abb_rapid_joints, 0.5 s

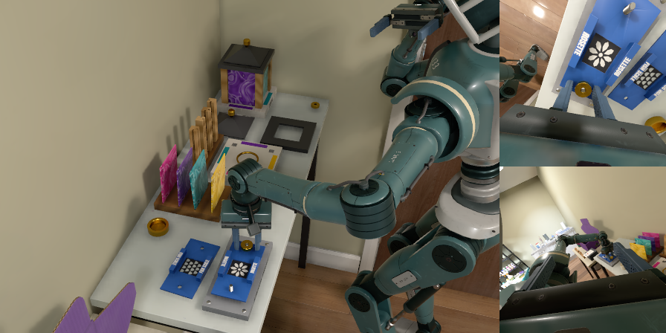R joints 53 -8 -25 144 -113 86 34, 220 77 441, 0 100 -7, 97 -1 -25, 110. L joints 78 101 -96 107 -93 73 134, 296 523 46, -1 0 -100, 79 61 -1, 37. Torso joints 416. Base. Camera -253 1165 974, 50 -59 -63, -76 -65 0
T_ROB_R: MoveAbsJ [52.7,-8.1,-24.6,143.8,-113.3,86.2,34.1], vmax, fine, tool0;
T_ROB_R: g_MoveTo 110.0;
T_ROB_L: MoveAbsJ [77.6,100.7,-95.8,107.0,-92.9,72.8,134.4], vmax, fine, tool0;
T_ROB_L: g_MoveTo 36.8;
Set_torso [416.2];
Set_base [0.0,0.0,0.0];

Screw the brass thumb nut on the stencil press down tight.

T_ROB_R: MoveAbsJ [52.8,-8.1,-24.6,143.8,-113.2,86.3,34.2], vmax, fine, tool0;
T_ROB_L: MoveAbsJ [77.7,100.9,-95.9,106.9,-92.5,72.6,164.8], vmax, fine, tool0;
T_ROB_L: g_MoveTo 17.8;
Set_base [-0.1,-0.3,0.0];
